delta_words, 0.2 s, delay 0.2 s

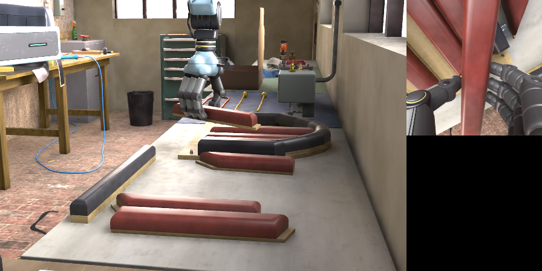R 2 270 1549, -2 100 -4, -71 -5 -70, 40, tips 0 -32 174, 30 32 178, 0 31 177, -30 31 177. Camera 394, 0 22 98, 100 0 0

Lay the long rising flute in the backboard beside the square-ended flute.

R left 7 down 4 away 94 ccw 18 close 15t500526491i500483496m500485496r500486496
